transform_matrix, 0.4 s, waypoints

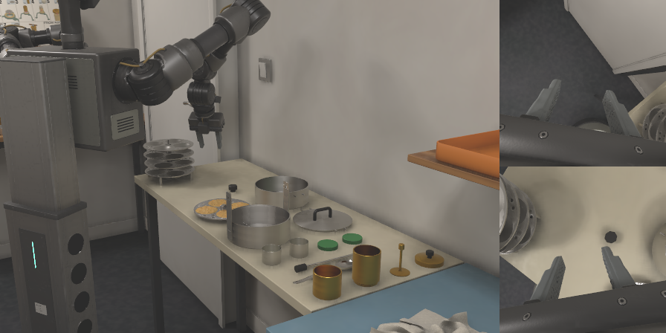R 427 -216 978, 40 12 -91, 27 -96 0, 52. L 539 395 1077, 42 6 -91, 14 -99 0, 60. Base. Camera -1203 -1270 1455, 84 47 -28, 48 -88 -1
right matrix: 0.875 0.274 0.399 0.427 0.248 -0.962 0.118 -0.216 0.416 -0.004 -0.909 0.978; gripper: 0.052
left matrix: 0.898 0.139 0.418 0.539 0.127 -0.990 0.057 0.395 0.422 0.003 -0.907 1.077; gripper: 0.060
base: 0.000 0.000 0.000

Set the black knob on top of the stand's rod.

right matrix: 0.905 0.148 0.399 0.435 0.136 -0.989 0.060 -0.269 0.404 0.000 -0.915 0.922
left matrix: 0.897 0.138 0.420 0.539 0.126 -0.990 0.057 0.394 0.424 0.002 -0.906 1.078
